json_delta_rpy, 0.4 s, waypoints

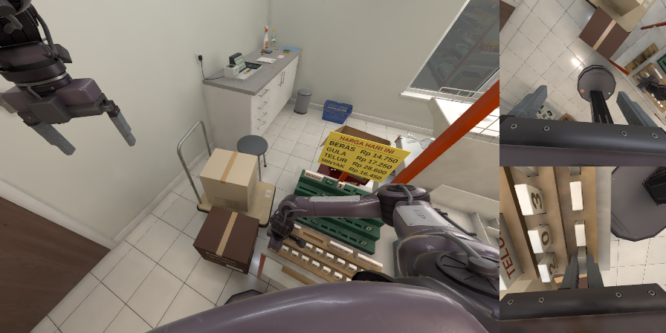R 340 -190 45, 0 0 -100, -76 65 0, 11. L 475 228 596, 0 0 -100, 0 -100 0, 110. Base. Head -14 48. Camera 132 -19 828, 65 -16 -74, -24 -97 0

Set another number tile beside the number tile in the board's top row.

{"right": {"position": {"x": 5.5, "y": -18.4, "z": 71.5}, "rotation": {"roll": -0.1, "pitch": -0.1, "yaw": 0.0}, "grip": 0.00}, "left": {"position": {"x": 0.0, "y": -0.1, "z": 0.0}, "rotation": {"roll": 0.0, "pitch": -0.1, "yaw": 0.0}}}
